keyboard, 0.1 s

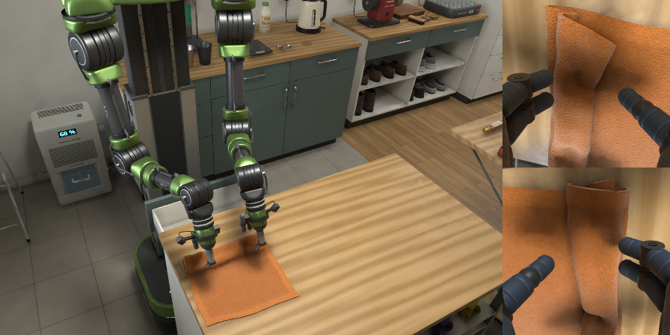R -124 1019 844, -8 98 16, -44 -18 88, 59, tips 0 -39 145, 12 37 147, -12 38 147. L 28 1018 921, -8 98 15, 45 17 -88, 59, tips 0 39 146, 12 -38 147, -12 -38 147. Base. Camera 1901, 1 62 78, 100 -2 0

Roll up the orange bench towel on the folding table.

R> f4 L> d1 f3
